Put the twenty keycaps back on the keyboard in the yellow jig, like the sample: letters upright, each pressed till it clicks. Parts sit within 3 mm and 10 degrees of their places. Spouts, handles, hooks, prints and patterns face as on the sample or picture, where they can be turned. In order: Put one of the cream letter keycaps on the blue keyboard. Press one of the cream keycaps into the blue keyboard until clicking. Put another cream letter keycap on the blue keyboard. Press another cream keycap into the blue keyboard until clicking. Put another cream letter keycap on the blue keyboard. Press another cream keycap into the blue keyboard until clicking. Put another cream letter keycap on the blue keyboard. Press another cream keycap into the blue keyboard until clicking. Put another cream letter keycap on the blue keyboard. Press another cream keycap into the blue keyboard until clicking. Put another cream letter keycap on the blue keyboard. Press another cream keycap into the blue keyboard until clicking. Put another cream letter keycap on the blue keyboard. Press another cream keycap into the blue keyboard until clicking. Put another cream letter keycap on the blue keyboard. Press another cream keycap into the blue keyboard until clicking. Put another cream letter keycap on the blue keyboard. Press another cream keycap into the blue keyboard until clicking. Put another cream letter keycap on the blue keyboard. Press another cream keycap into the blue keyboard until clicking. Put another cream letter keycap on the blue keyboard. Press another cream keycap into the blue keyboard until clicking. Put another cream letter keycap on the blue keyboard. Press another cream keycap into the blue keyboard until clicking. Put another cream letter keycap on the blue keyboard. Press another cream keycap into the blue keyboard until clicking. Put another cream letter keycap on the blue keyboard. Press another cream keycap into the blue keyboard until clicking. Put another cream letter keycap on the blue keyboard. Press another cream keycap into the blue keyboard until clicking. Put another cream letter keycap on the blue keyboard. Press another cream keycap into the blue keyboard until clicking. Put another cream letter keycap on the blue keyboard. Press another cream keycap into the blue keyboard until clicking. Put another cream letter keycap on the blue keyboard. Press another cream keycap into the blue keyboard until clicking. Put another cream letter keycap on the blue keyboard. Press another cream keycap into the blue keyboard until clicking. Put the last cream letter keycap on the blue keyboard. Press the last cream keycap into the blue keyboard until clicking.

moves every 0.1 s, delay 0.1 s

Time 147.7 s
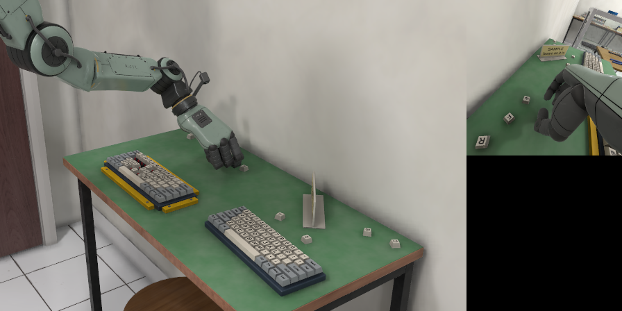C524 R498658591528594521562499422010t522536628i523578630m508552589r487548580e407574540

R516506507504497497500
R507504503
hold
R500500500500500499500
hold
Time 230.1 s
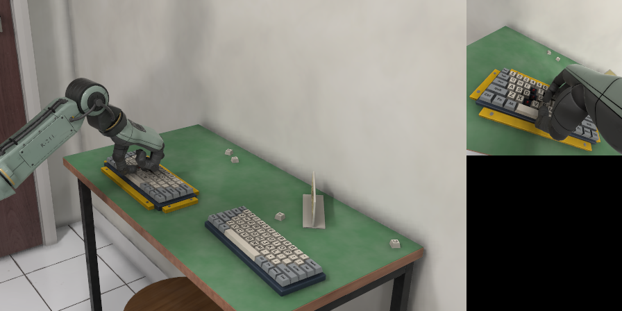C524 R445658576492599515588500547002t523540628i524570631m508553577r487551568e366634495

R500499500t500498500
R500496500t499500500i499500500m500500503r500499503
R500495500498500498500t499505500i500496500m500499513r500498512
R499497500495500494500t500506500i501495500r500498511
R499498501493500492500i500495500
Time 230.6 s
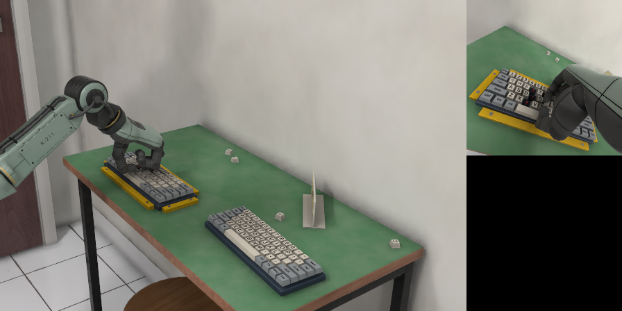C524 R445657576494599512588499547000t522542628i524569631m508552586r487549576e367634495

R499499501492501491500t500503500i500495500
R499501501494501493500t500503500i500495500
R499504500t500503500
R500507500500502500500t500504500
R500511499500505500500t500504500
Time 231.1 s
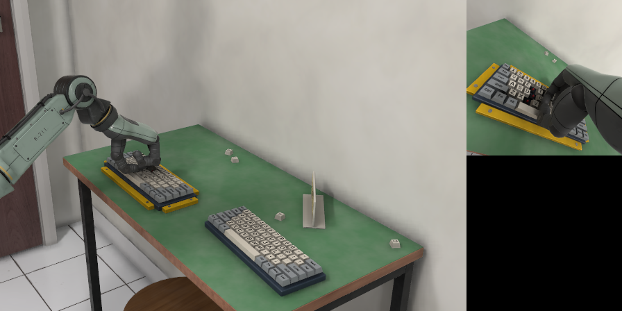C524 R445658576506600503588494546000t522546629i525563631m508552590r487548580e368634494

R500516499500505500500t500501499i500498499m500500499
R499521499t501502499i501496499m500500497r500500497
R499522499t501504499i501494499m500499496r500500496
R499521500m500500496
Rm500500496r500500497
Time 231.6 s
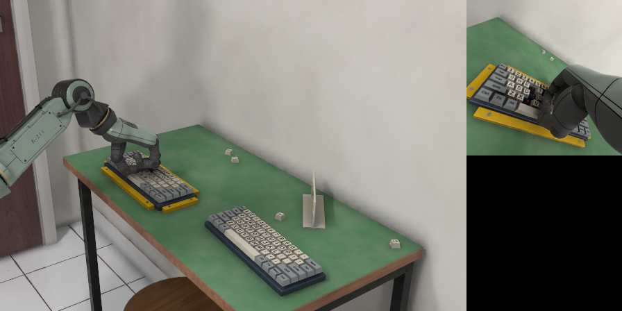C524 R445659576507600505591492541000t522547626i526562628m508552586r487548576e367634493

Rm500500496r500500497
Rr500500497
R499512500t501503500i500497500r500500499
R499499500t500497503i499503503m500500506r500500505
R503491498498501501500t501500502i500501502m499501508r500500507
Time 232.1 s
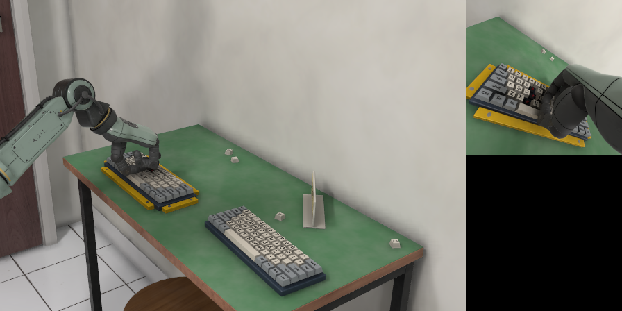C524 R445659576506600504591493541000t522547626i526562628m508552582r487548573e368634493

R509488495500503500500t501503502
R519489489502506501500i500499500
R530489484503510501500t500501499i500498499
R539490480503513501500t500503498i500495498m500500498r500500498
R545491478503514501500t501505497i501493497m501500496r500500496
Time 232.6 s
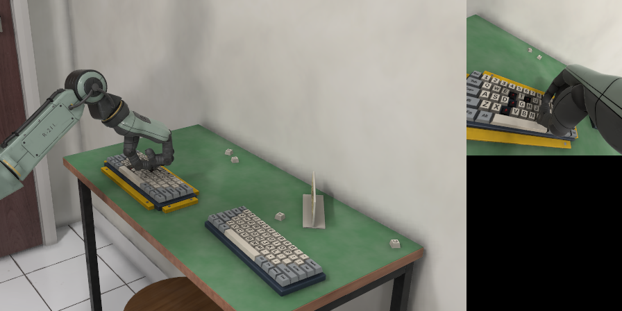C524 R455653570504600506595494530000t522548629i525564631m507553590r487548580e370635498

R547491476503515501500
R546491476504516501500m500500496r500500496
R547492476504516500500t500502499i500498499m500500496r500500497
R547493476503515500500t500501499i500499499m500500496r500500497
R547494476503515500500m500500497r500501498
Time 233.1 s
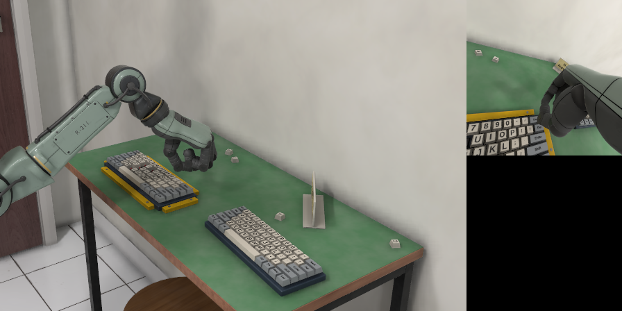C524 R481648557504599512600496502000t522547629i525562631m508553583r487549574e381635507

R547494476504516499500m500500499
R546495477504516499500r500501500
R546495477504516499500m500500501
R547496476503516498500
R547497476503516498500i501499499r500500501
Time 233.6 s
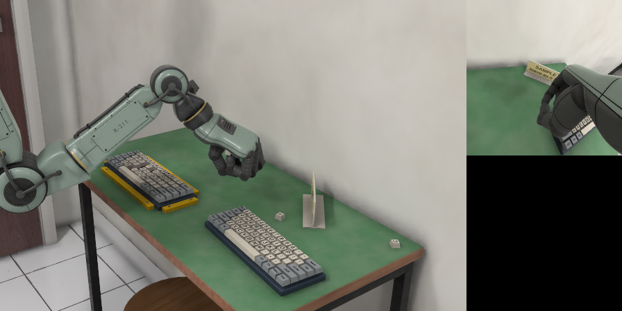C524 R506645544509598518596497473000t522547628i525562630m508553582r487550572e398632512

R546497476504516498500
R546497477504516497500
R547498477503516497500
R546500477503516497500
R546501477503516497500
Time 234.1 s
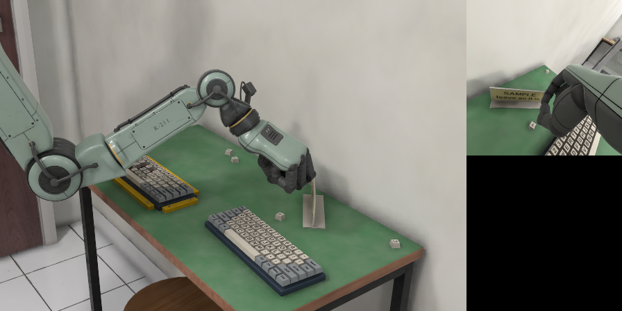C524 R532644531517596521584497446000t522547628i526563630m508553582r487550573e415626513

R546502477503516497500
R546503477503516496500
R546505477503515496500
R544508479502515496500
R540510481502514496500
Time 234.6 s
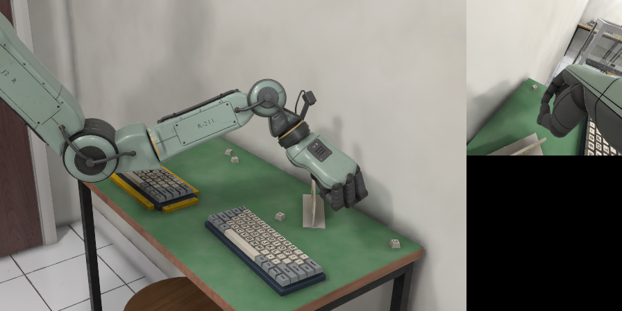C524 R557646517528594521565497424000t522547628i526563630m508553582r487550573e434616513

R535513483502512497500
R529516486501511497500
R525519488501509497500
R518520492501506498500
R510520496500504498500
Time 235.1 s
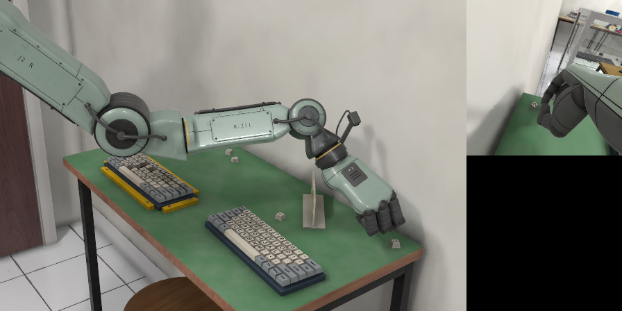C524 R574655508536592517548498412000t522547628i526563630m508553582r487550573e449603513

R504514500
R501506501
hold
R500500501
hold
R505502501
